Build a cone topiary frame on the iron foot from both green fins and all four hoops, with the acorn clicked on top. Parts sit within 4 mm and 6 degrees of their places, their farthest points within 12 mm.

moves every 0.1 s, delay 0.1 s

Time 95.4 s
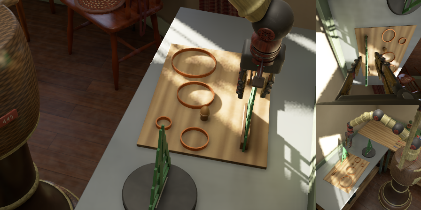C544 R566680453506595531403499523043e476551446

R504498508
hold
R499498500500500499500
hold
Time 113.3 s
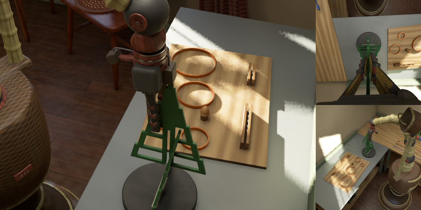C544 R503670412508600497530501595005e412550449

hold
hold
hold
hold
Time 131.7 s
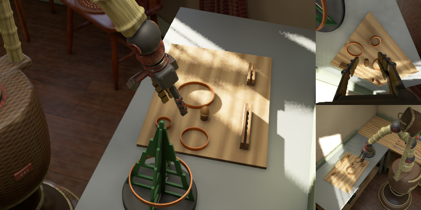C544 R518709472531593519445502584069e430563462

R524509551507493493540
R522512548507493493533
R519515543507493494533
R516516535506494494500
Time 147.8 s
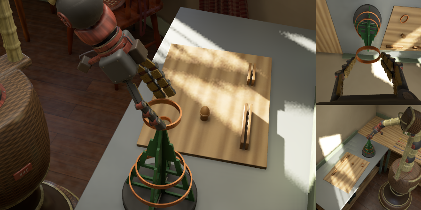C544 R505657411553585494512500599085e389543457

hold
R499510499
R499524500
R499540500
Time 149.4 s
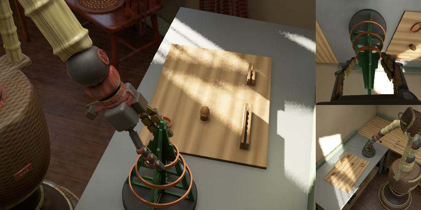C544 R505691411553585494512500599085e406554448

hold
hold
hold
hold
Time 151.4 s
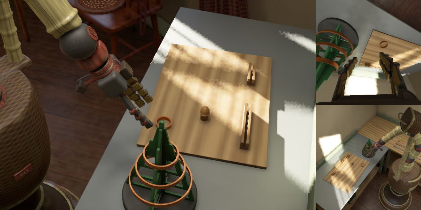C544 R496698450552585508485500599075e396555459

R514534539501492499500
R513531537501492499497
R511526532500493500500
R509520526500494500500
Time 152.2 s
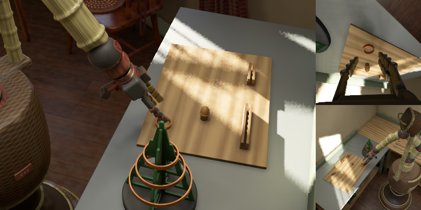C544 R505718472550585516470500595069e408575463

hold
hold
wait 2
R502506501500499500497
R505513502500499500495
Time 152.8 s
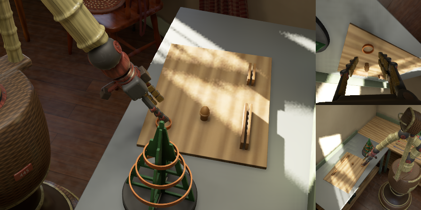C544 R505718472550585516470499595069e408575463

R506519502
R505518502
R501516501
R499512500500500499460
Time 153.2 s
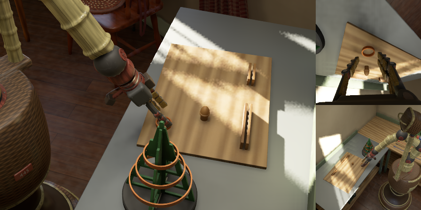C544 R508726473549585517469499595064e412583463

R498507500500500499460
R499502500500500499460
R499499500500500500460
R499499500500500500490
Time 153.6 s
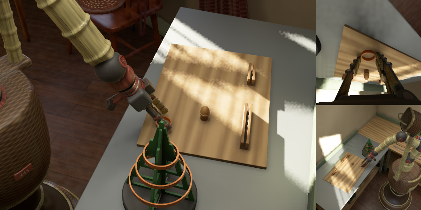C544 R508729473550585517469499595050e412586463

R499499500500500500490
R499499500500500500490
hold
hold
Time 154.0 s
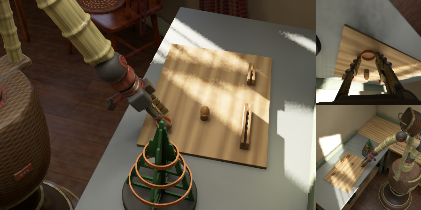C544 R508729473550585517469499595049e412586463

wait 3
R498485499
R498469497
R499454492
R498449485500501500500
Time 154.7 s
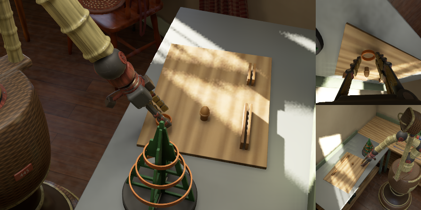C544 R508724473550585517469499595049e411581463

R499448477500502500500
R499449472500503500500
R499450470500503500500
R498450470500503500500
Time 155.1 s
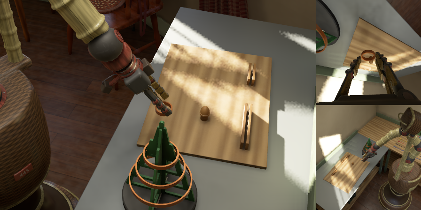C544 R508705465550585516471499596049e407564460

R498450470499503501500
R498450470499504501500
R498451469500504500500
R497452467500503500500
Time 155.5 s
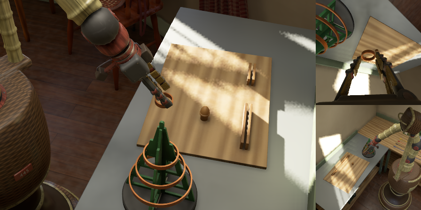C544 R507685453551585514475499597049e400551459

R497452464500503500500
R497454462499504500500
R498458459499504500500
R498463456499504500500
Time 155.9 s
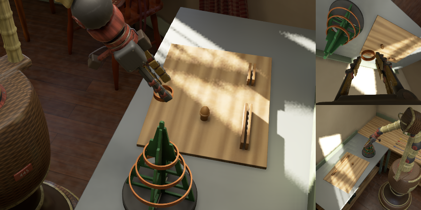C544 R506667440551585512479499598049e391546458

R497473452500503500500e502495493
R497484452500503500500e509496490
R497492457499503500500
R497497465499503500500
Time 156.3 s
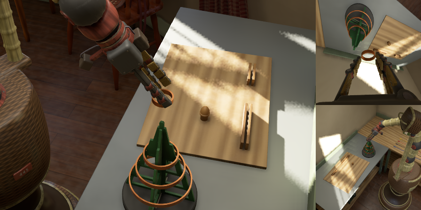C544 R506656422552585510483499598049e390544456

R497498477
R498498487
R498498495499501500500
hold
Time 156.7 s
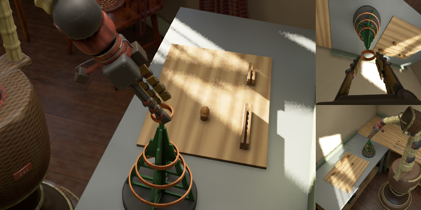C544 R505656411552585508485499599049e392544453

hold
hold
R499510500
R499522500
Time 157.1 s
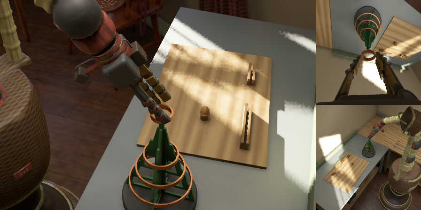C544 R505656411552585508486500599049e392544454

R499533500
R499534500501501499500
R498531500
R498525500
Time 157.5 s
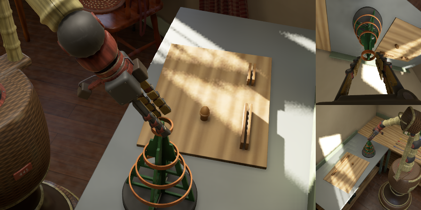C544 R505668411552585508486499599049e397547450

R498518500
R498514501
R498507500
R499502500500500500515
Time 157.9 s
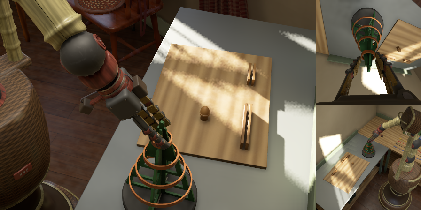C544 R505677411552585508487499599049e402549447

hold
hold
hold
hold
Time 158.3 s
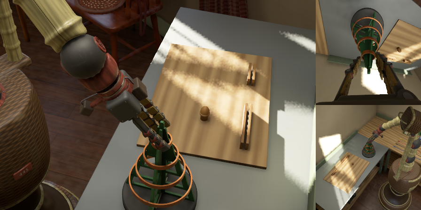C544 R505678411552585508487499599057e402549447

R498498500
hold
hold
hold
R492484499
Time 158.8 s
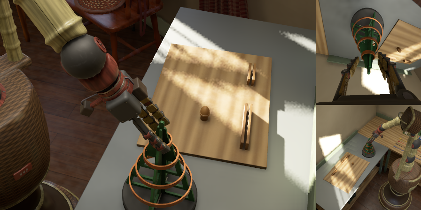C544 R505678411552585508487499599064e402549447

R487469498
R492453499500499499500
R504452503500498499497
R524462513500497498500
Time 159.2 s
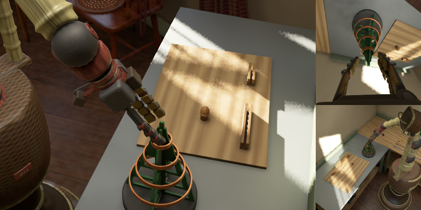C544 R502668411552585508486499599064e395546451

R537482524500496498496
R537505536501496497500
R530519543501496496500
R519529547501496496500
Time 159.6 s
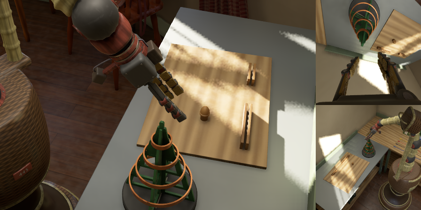C544 R515660419554584511481499598063e398546452

R513532546501496496500
R510536545501496497500
R509539544501496497497
R508539544501496497500
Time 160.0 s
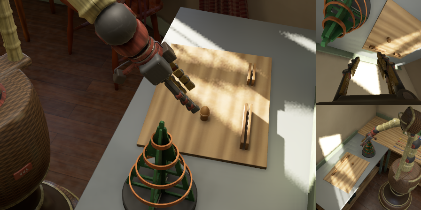C544 R522673437556581514477500597060e406550453

R507539544501497497500
R506538543501497497500
R506540543501497497500
R506538542501497497500
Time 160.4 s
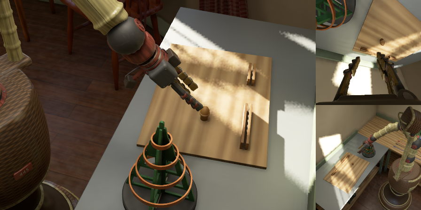C544 R527689455558579517472500596057e414559457

R506536540501497498497
R505531534501497498500
R503526528501497498500e513525508
R502517519
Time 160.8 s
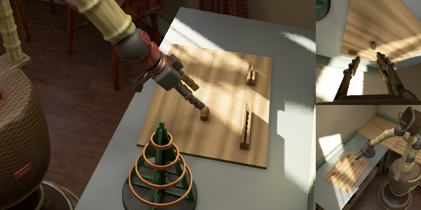C544 R530704471559578520468500595057e419572461

R500511512
R499504506
hold
hold
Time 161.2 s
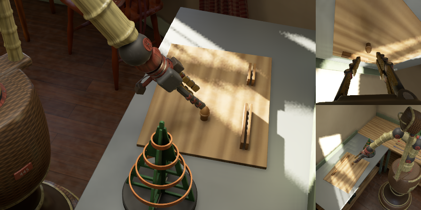C544 R531710477560577521467500594054e421577463

hold
R499499500
R499499500
R500500500
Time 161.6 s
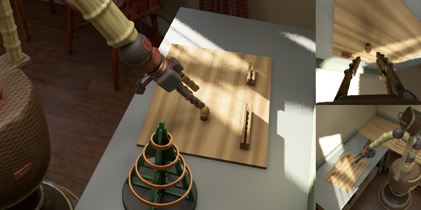C544 R531710477560577521467500594054e421577463

R503508501
R507518503501499500494
R510525504
R512525504500500499488
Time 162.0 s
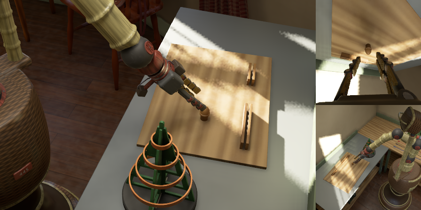C544 R533714478560577522466499594054e424581463

R510523504
R507519504
R504510502
hold
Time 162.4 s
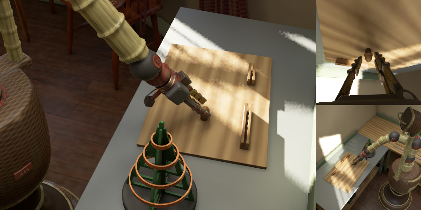C544 R538724479560577522466499594042e429591464

hold
R498497500500500500460
R499498500500500500460
R499499500500500500460
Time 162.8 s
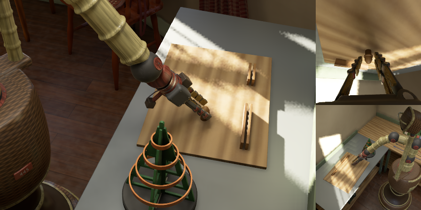C544 R538725479560577522466499594042e429592464

hold
R498498500500500500462
hold
hold
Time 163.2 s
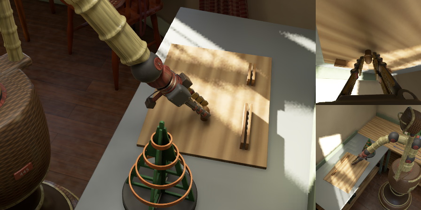C544 R538726479560577522466499594029e429592464

hold
hold
hold
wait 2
R498483499
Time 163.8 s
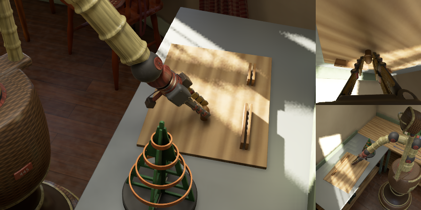C544 R538725479560577522466499594028e429592464

R497466496
R494452488500502500500
R488450478500504500500
R484450470500506500500
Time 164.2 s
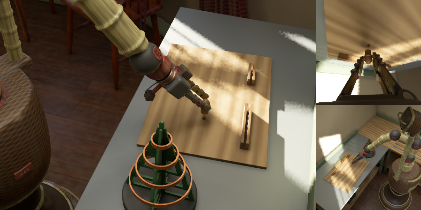C544 R538715478560577521467499594028e426583463

R482452465500507500500
R481454463500507501500
R481455463500507501500
R481455463500508501500
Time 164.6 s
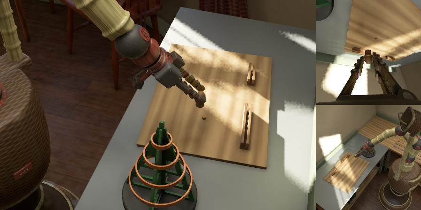C544 R531696465562576516476499597028e415567460

R481455463499508500500
R480454463499507500500
R480454463500507500500
R480455462500508501500
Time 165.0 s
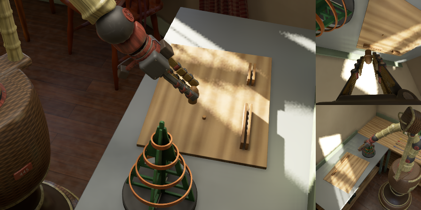C544 R522676448564576509486499599028e401550458

R480457461500508501500
R479458460499508500500
R478460458499509500500
R476466456499509500500
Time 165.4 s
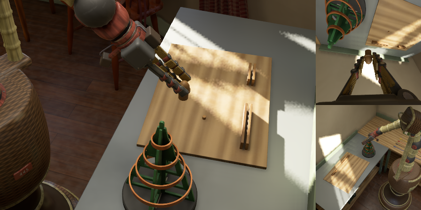C544 R516661435564577504496499600028e391544458

R476475455500509501500
R478489459500508501500
R483501466499507501500
R488508477499505500500
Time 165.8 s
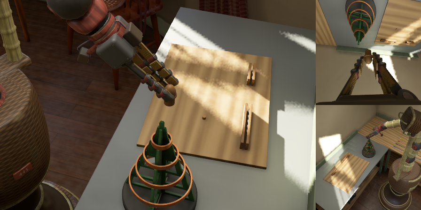C544 R507651418564577496507499600028e383542460

R491508486
R494504493
R496501497500501500500
hold
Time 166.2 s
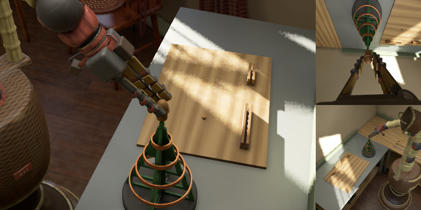C544 R503654411564577493511500599028e383542459

hold
R499498500
R499499500
R500501501
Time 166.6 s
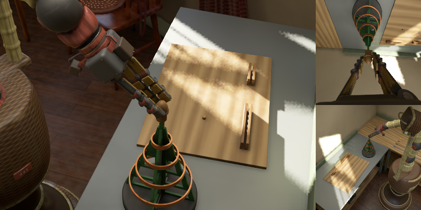C544 R503654411564577493512500599028e383542459

R500503501
R500504500
R499504500500500500500
R498504500
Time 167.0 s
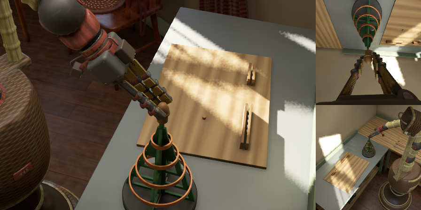C544 R504656412563577493512499599028e384543459

R498504500
R498504500e507499496
R498504500e507499496
R499504500e506500496
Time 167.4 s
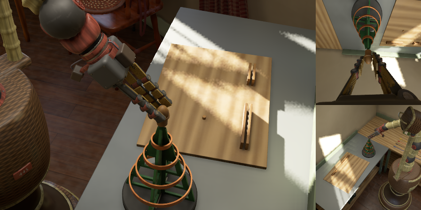C544 R504658412563577493512500599028e386543458

R499504500e505502497
R499503500e505502497
R498504500e505501497
R498505500e506501496
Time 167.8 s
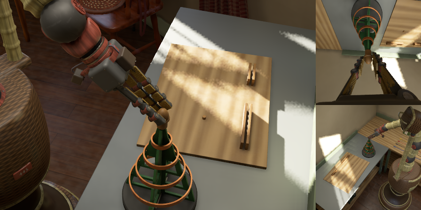C544 R504660412563577493512500599028e387543457

R499504500
R499506500
R499508500
R499510500
